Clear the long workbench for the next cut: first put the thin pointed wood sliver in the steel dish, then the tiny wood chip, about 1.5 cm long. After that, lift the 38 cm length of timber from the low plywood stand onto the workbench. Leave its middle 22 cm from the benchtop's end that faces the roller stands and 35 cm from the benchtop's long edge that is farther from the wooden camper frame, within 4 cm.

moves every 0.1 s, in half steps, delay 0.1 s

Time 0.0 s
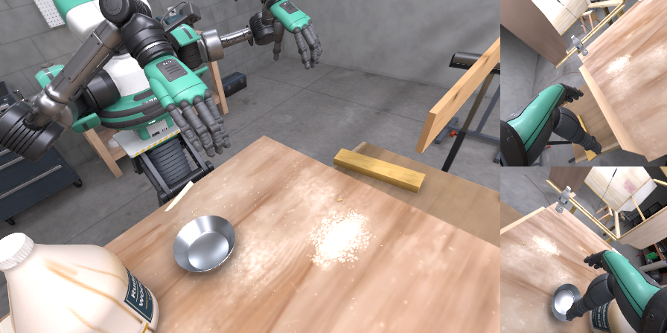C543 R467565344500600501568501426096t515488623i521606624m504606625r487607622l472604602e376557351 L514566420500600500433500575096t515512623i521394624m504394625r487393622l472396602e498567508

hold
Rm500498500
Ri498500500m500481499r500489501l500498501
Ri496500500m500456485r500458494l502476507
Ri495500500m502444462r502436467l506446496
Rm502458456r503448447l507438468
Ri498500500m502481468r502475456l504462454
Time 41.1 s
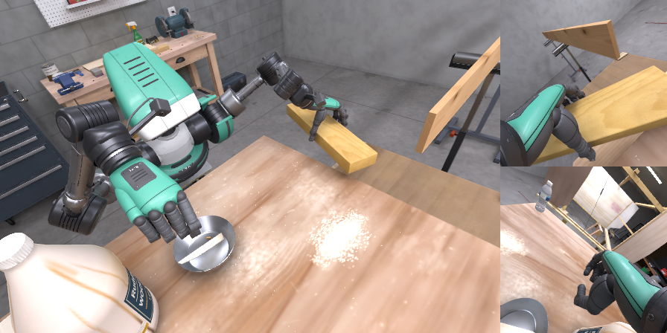C543 R461585304515598486572479433010t518529607i517565608m506544574r490540566l479539559e380606338 L539621408513599493409509459087t503517619i526417625m504414621r482412620l467386595e502596484

L453478414499540502500e490480459
L457484412499540502500
R498500500 L459490411500538500500
L463496410500538500500
L466500407498540500500
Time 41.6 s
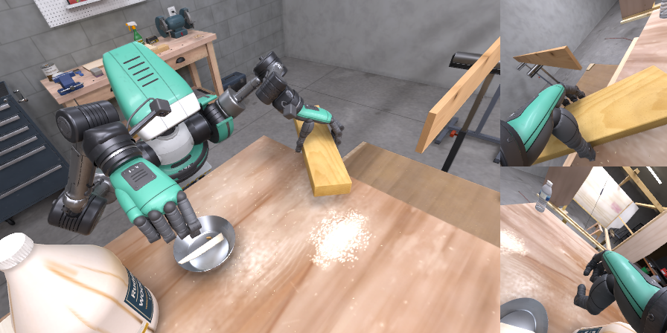C543 R461585304515598486572479433010t518529607i517565608m506544574r490540566l479539559e380606338 L528618385509599490401508492087t503517619i526417625m504414621r482412620l467386595e500593472

L468502407498540500500e491498453
L466504409498538499500e488496449
L466504409500538498500e490502447
L466504407498538500500e491508445
L468504407498540500500e489510443
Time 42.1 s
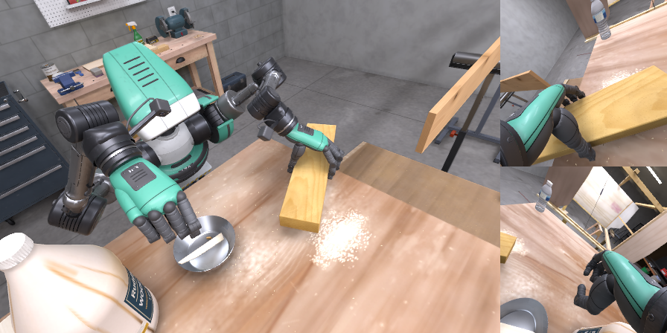C543 R461585304515598486572479433010t518529607i517565608m506544574r490540566l479539559e380606338 L520620363505599487403508523087t503517619i526417625m504414621r482412620l467386595e498593461

L468504409498538500500e484510442
L471506412500532500500
L472508416500524500500
L476518432498514499500
L479528447
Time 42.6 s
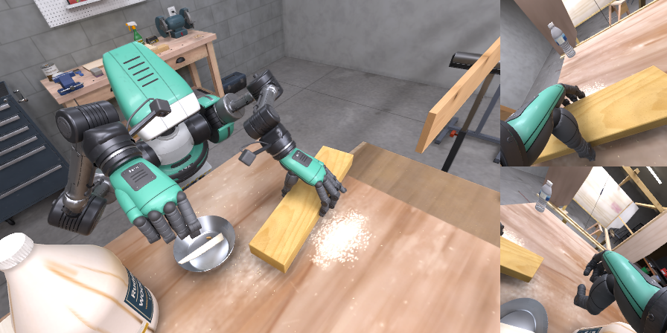C543 R461585304515598486572479433010t518529607i517565608m506544574r490540566l479539559e380606338 L511624338501599486414508550087t503517619i526417625m504414621r482412620l467386595e493597442

L489536470
L494536485
L499528496
L500520500e502502501
L499508502
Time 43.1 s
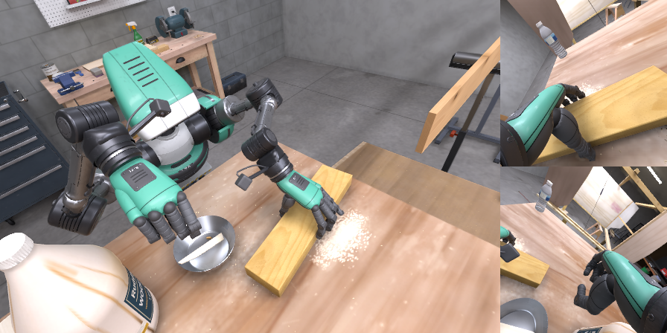C543 R461585304515598486572479433010t518529607i517565608m506544574r490540566l479539559e380606338 L510632333501599485414509550087t503517619i526417625m504414621r482412620l467386595e493600439

L499500504502500500500
hold
hold
L500502500t504487504i499508499m500509498r501508500
L500506500t501495502i499503500m500503500r500503500l500499500
L498504500t499501499i500499500m500499500r500499500
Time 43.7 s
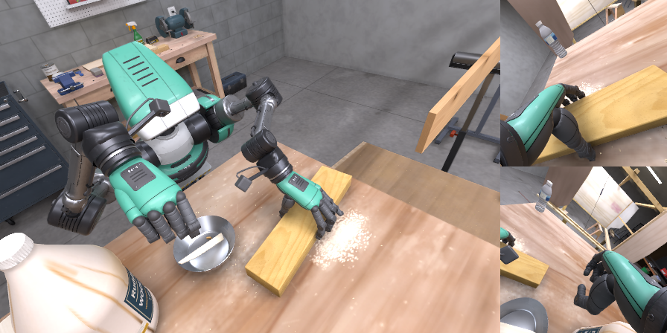C543 R460585304515598486572479433010t518529607i517565608m506544574r490540566l479539559e380606338 L510633334502599485414509550086t504516620i527416624m504414621r482411620l467386595e493600439

Lt498503498r500499500l500499499
L498500500t498502498i500499500m500499500r500499500
L497498503t499502498i500498500m500498500r500498500l500498499
L497494503t500504497i500494500m500494501r500494500l500496496
L497490503t505507497i498484501m500484502r500484501l501492492
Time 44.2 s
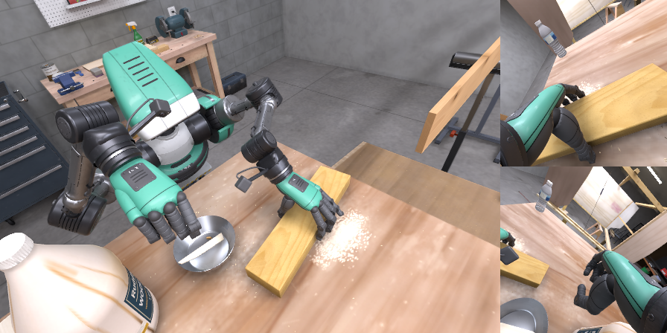C543 R461585304515598486572479433010t518529607i517565608m506544574r490540566l479539559e380606338 L509633334501599486414508550093t503520617i527413625m504411622r482409620l466384593e493600439

L497480503t509511495i496478497m500477499r502483498l500492491
L498470500t510508496i496479494m500481497l500493493
L500456500t511504498i497488494m500489497r504489496l502496495
L499442502t504499501i498494497r504493498
L493430516t504497503l502500500
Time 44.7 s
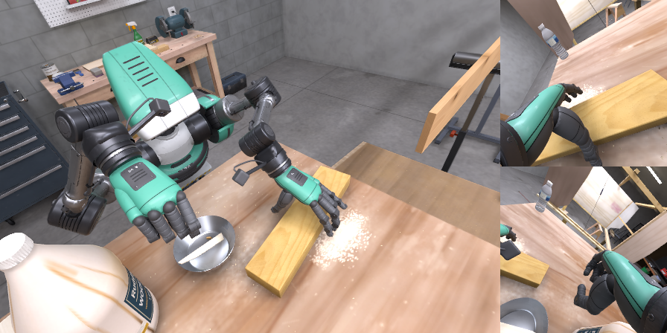C543 R461585304515598486572479433010t518529607i517565608m506544574r490540566l479539559e380606338 L509626334501599486414508550096t515531612i522387620m504386620r485388618l468375584e491597438

L486426530t501496503l502502502e488468517
L482432539t503495502l502503504e492466529
L481444541t498495501l501503504
L482458535t498495502l501503504
L487470526t498495502l501504504
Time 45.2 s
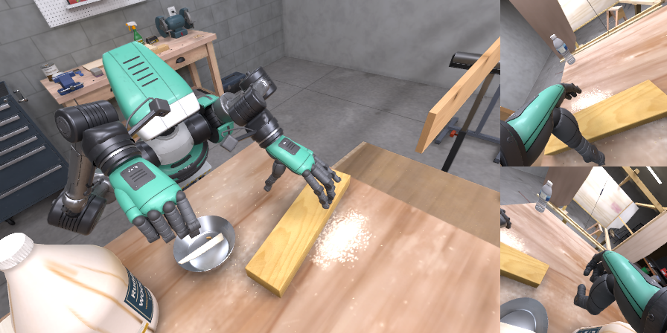C543 R460585304515598486572479433010t518529607i517565608m506544574r490540566l479539559e380606338 L506611341501599485414509550096t518525616i521386620m504386620r488385617l470378587e489591443

L493484514l501504504
Ll501504504
Ll501503503
Ll500504503
Ll500504503
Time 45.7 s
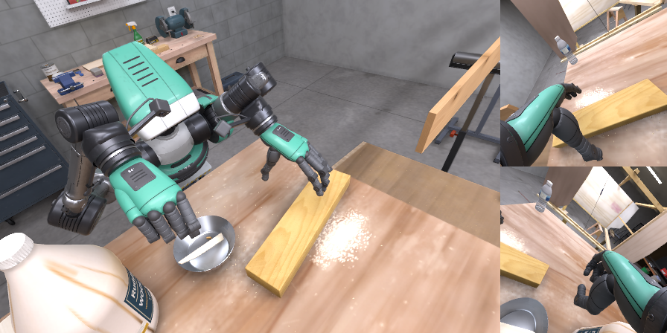C543 R460585304515598486572479433010t518529607i517565608m506544574r490540566l479539559e380606338 L504607345501599486414508550096t516520618i521386620m504386620r488385617l472384593e489590445

Ll500503503
hold
hold
hold
hold
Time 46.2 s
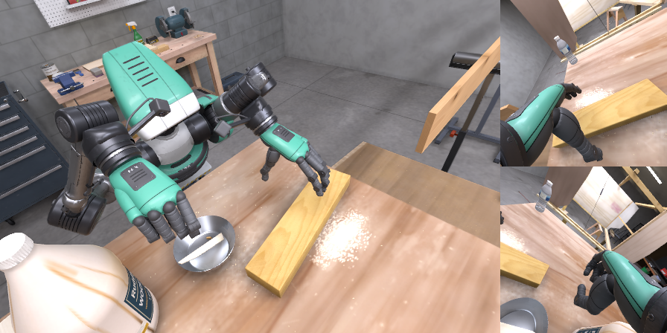C543 R460585304515598486572479433010t518529607i517565608m506544574r490540566l479539559e380606338 L504607345501599486414508550096t516520618i521386620m504386620r488385617l472388597e489590445

hold
hold
hold
hold
hold
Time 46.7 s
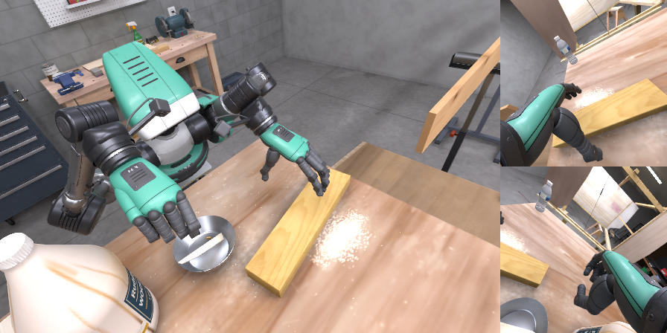C543 R460585304515598486572479433010t518529607i517565608m506544574r490540566l479539559e380606338 L504607345501599486414508550096t516520618i521386620m504386620r488385617l472388597e489590445

hold
hold
hold
hold
hold
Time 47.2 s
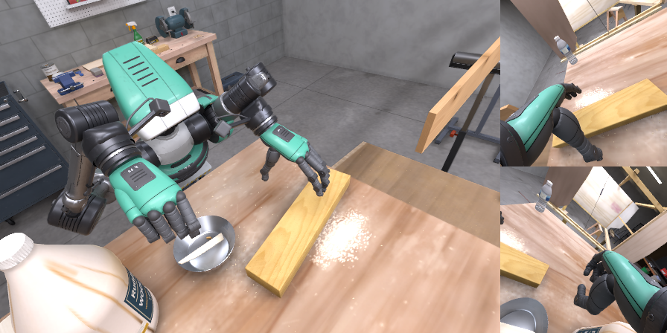C543 R460585304515598486572479433010t518529607i517565608m506544574r490540566l479539559e380606338 L504607345501599486414508550096t516520618i521386620m504386620r488385617l472388597e489590445

done
